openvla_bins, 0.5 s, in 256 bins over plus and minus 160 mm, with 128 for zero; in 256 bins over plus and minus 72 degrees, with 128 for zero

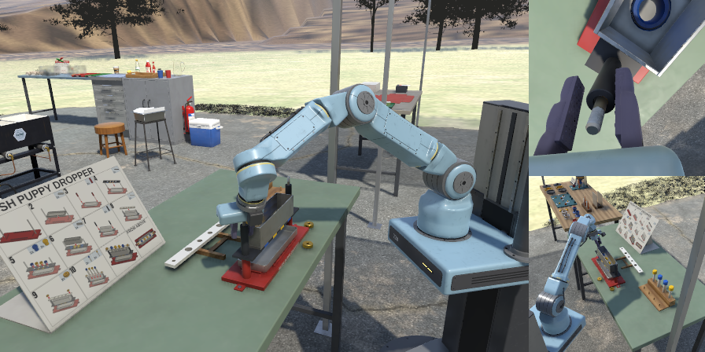R -40 134 996, -10 78 62, 94 -14 32, 30. Camera 596, -2 -94 -33

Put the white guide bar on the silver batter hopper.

126 89 119 127 131 128 174
